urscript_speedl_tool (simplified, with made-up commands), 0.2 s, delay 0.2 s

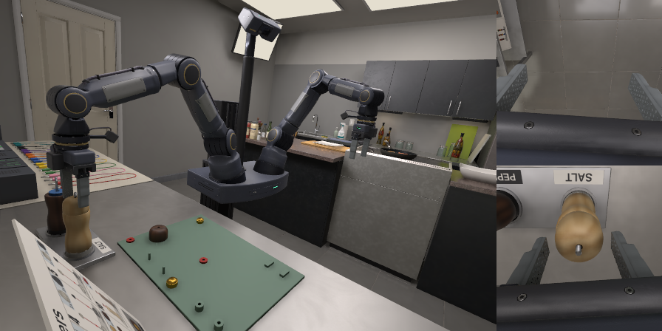R -388 264 550, 0 100 -1, 84 0 -54, 67. L 462 152 964, 0 100 0, 71 0 71, 110. Base. Camera 1291, 3 25 97, 99 -11 0

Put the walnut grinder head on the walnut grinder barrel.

right: speedl(in_tool([0.084, 0.039, -0.060, 0.00, 0.00, 0.00]), a=5)
right: rq_move(93)
left: speedl(in_tool([0.000, 0.000, 0.000, 0.00, 0.00, 0.00]), a=5)
left: rq_move(0)
set_base([0.000, 0.000, 0.00])
